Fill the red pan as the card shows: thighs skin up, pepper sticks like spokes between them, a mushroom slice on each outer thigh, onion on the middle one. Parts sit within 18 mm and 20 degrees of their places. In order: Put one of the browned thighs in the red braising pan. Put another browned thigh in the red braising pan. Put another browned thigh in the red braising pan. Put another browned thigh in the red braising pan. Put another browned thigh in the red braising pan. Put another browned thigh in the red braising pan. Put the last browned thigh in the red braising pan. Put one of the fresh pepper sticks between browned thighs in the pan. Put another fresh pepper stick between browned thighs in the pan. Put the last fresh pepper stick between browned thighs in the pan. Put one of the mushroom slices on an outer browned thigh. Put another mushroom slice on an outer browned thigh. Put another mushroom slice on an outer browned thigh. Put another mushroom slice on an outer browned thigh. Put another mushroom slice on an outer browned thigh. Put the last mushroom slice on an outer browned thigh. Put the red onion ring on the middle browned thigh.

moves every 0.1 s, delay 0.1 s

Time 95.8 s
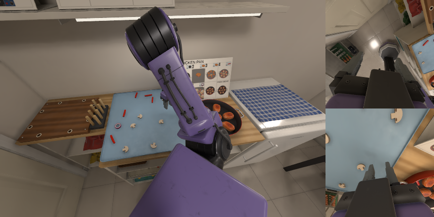C549 R505639375501600500578500562034e492527314 L365559232500600500559500581094e409532166 E446549

R427500502500517501500
R427500502500517501500e471520486
R427500502500517500500e476519491
R427501502500518500500e482517496
R428501502500518501500e489515503
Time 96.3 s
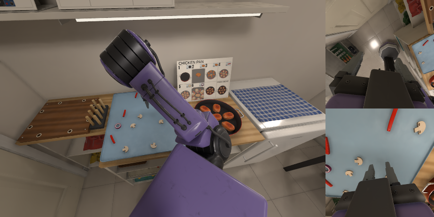C549 R476639376501600500591499541034e481534309 L365559232500600500559500581094e409532166 E446549

R428500503500518501500e489518505
R428500503500517501500e487522506
R429502502500517501500e487525510
R432506502500517501500e487528511
R444516502500514501500e487532513
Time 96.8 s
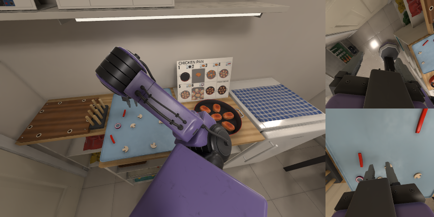C549 R446639377501600500598500518034e476543312 L365559232500600500559500581094e409532166 E446549

R459524502500510501500e488532512
R476525502500506501500e492526509
R489521502e495517506
Re498508503
hold
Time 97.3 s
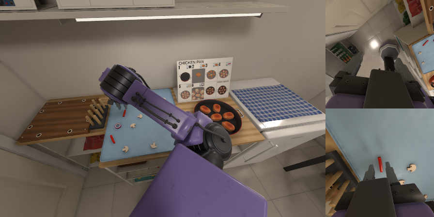C549 R433647377500600499600500506034e473553315 L365559232500600500559500581094e409532166 E446549

R500502500501500500500
hold
hold
hold
R502504501500501500500
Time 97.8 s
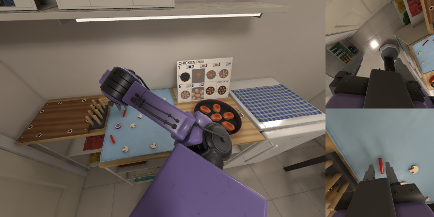C549 R433649377500600500600500506034e472553315 L365559232500600500559500581094e409532166 E446549

R503509501500503500500
R504515501500504500500
R504519501
R503517501500502500500
R501513500
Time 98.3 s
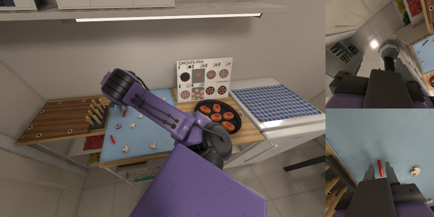C549 R434653378500600500600500503034e472556316 L365559232500600500559500581094e409532166 E446549

R500507500
R500505499
R500502500
hold
hold
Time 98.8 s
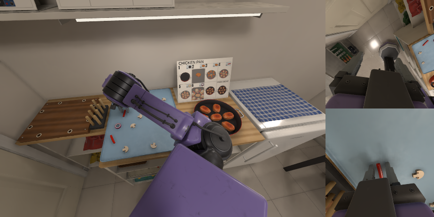C549 R434656378500600500600500502034e472557317 L365559232500600500559500581094e409532166 E446549

R500500500500500500475
hold
hold
hold
hold
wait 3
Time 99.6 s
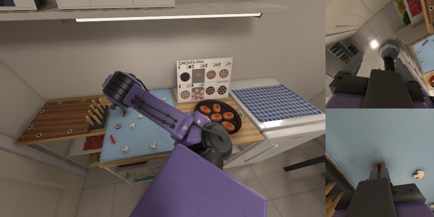C549 R434656378500600500600500502011e472557317 L365559232500600500559500581094e409532166 E446549

R500496500500500500497
R500490500
R503477500
R507462500
R520456501
R538459503500499500500
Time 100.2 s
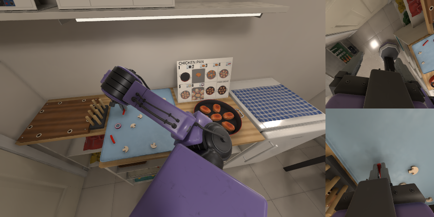C549 R436646378500600501600500502010e474550315 L365559232500600500559500581094e409532166 E446549

R556471504
R568484505499498500500e520467496
R573494506
R575499506499498500500
R575500506
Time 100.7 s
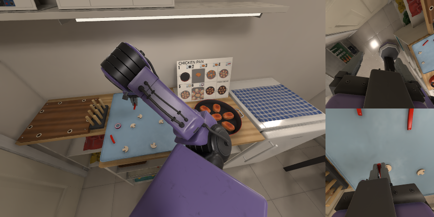C549 R461639380499600500600501504010e482536314 L365559232500600500559500581094e409532166 E446549

R575500505500498499500
R575500505
R575500505500498499500
R575501505e528487515
R575501505500498500500e529489516
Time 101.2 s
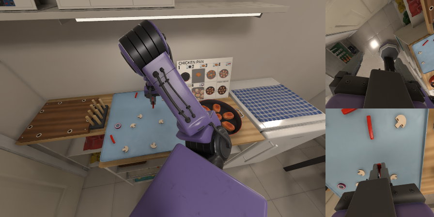C549 R492639382499600500600500507010e494529319 L365559232500600500559500581094e409532166 E446549

R575501506
R575500506500498499500
R575500506
R575500505500498499500
R574500506
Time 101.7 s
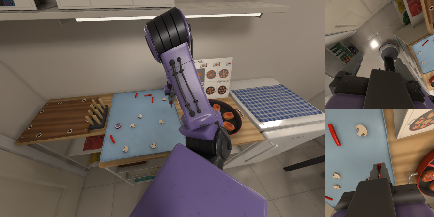C549 R522639385500600500600500509010e508525326 L365559232500600500559500581094e409532166 E446549

R574500505500498500500
R575500506
R575500506500498499500e538504517
R575500506e537507516
R575500506500498499500e538509515
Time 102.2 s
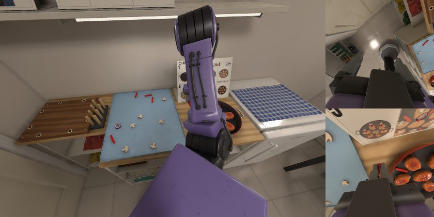C549 R552639387499600500599501511010e524526333 L365559232500600500559500581094e409532166 E446549

R574500506e540511514
R574501506e541513513
R568505505500499499500e540515513
R559511504e536518513
R543516503501499499500e528518512
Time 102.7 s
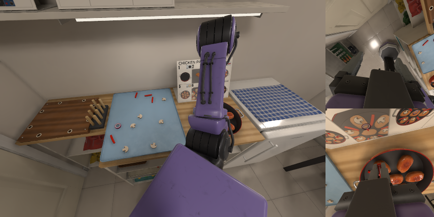C549 R579640389499600500599501513010e538530338 L365559232500600500559500581094e409532166 E446549

R526517502
R512514501
hold
R501503500500500500500
hold
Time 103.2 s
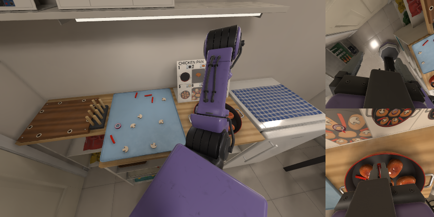C549 R588646389500600500599500514010e546535341 L365559232500600500559500581094e409532166 E446549

hold
hold
R500504501
R499508501
R499515500
R499520500
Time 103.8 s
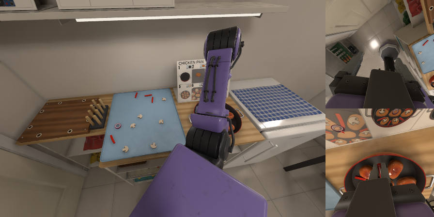C549 R588648389500600500599500514010e547537342 L365559232500600500559500581094e409532166 E446549

R500522500
R500520500
R500515500
R500510500
R500506500
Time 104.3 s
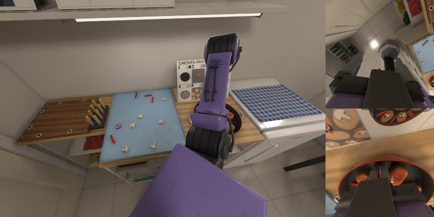C549 R588655389500600500599500514010e549540344 L365559232500600500559500581094e409532166 E446549

R500503500500499500510
hold
hold
hold
R500499500
R500494500
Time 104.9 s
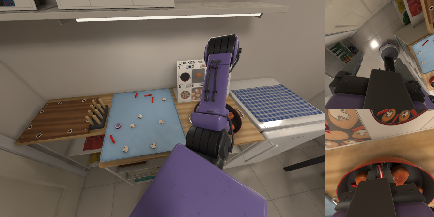C549 R588656389500600500599500515020e549541345 L365559232500600500559500581094e409532166 E446549

R500486500
R497472500
R491460500500501500514
R474458501
R457464503500502500500
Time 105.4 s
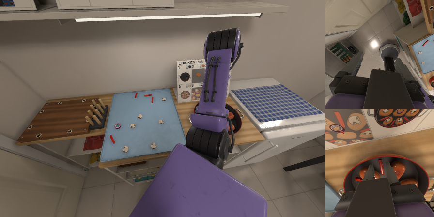C549 R585645390500600500599500514034e545535341 L365559232500600500559500581094e409532166 E446549

R442477505500502500500
R434488506500502500500
R431496506499502500500e457493493
R430499505499502500500e457496494
R429500505499502500500e458499493
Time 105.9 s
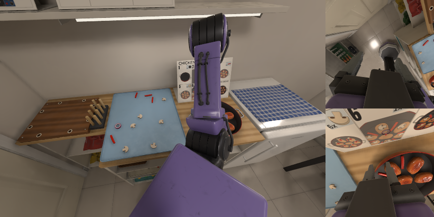C549 R560639392500600500599500511034e528529337 L365559232500600500559500581094e409532166 E446549

R428501505500503501500e461500492
R429500505
R429500505500502501500
R430500506500502500500
R429500506500502500500
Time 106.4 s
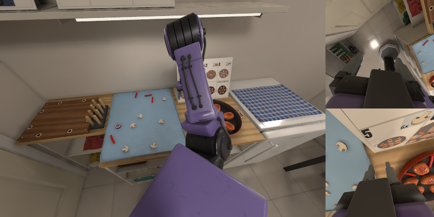C549 R531639395500600500600500508034e513529333 L365559232500600500559500581094e409532166 E446549

R429500506500503500500
R429500506
R429500506500502501500e467513492
R429501506500502501500
R430503505500502501500
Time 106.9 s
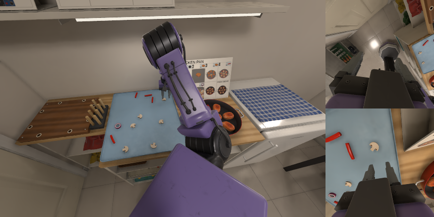C549 R502639398501600500600499504034e499534330 L365559232500600500559500581094e409532166 E446549

R434507505500502501500
R446516504500502501500
R460524503
R477525502
R489520501
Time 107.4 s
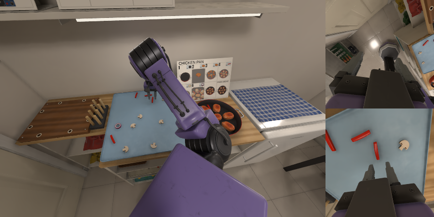C549 R482644399500600500600500502034e491541330 L365559232500600500559500581094e409532166 E446549

R497512501
hold
hold
hold
hold
R501502502500501500500
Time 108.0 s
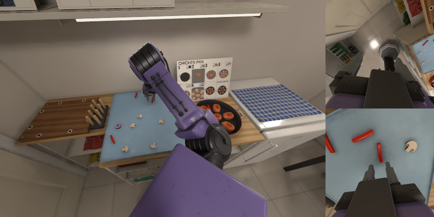C549 R480649399500600500600500502034e490545332 L365559232500600500559500581094e409532166 E446549

R503505505
R505510509500502500500
R506513511500502500500
R505516510500502500500
R504515507
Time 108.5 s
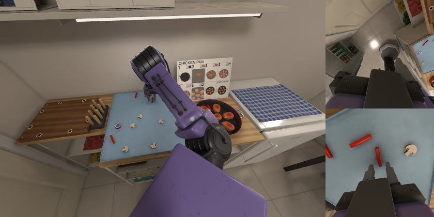C549 R482652402500600500600500500034e491548335 L365559232500600500559500581094e409532166 E446549

R502512504
R501508502
R500505501
R500504500
hold
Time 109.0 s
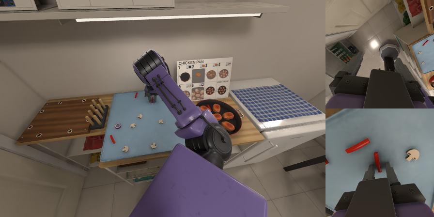C549 R482656404500600500600500499034e491551337 L365559232500600500559500581094e409532166 E446549

hold
hold
R500500499500500500474
hold
R500499500
hold
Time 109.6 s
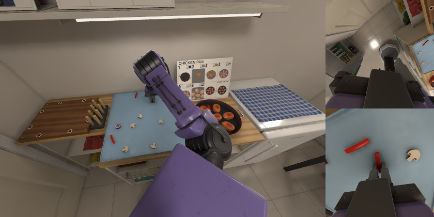C549 R482656403500600500600500499011e491551337 L365559232500600500559500581094e409532166 E446549

R500496500
R500490500500500500497
R502478498500501500500e499487491
R506462496500502500500
R517455489500505500500
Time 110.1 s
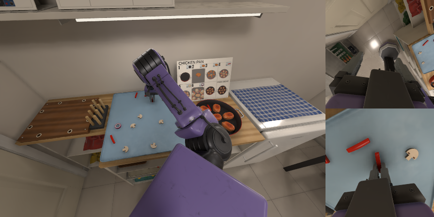C549 R482652403500600500600500499011e491547334 L365559232500600500559500581094e409532166 E446549

R532459478500509500500
R547471469500514500500
R556484463499516500500e512466477
R560494459499518500500e513471480
R562499458499518499500
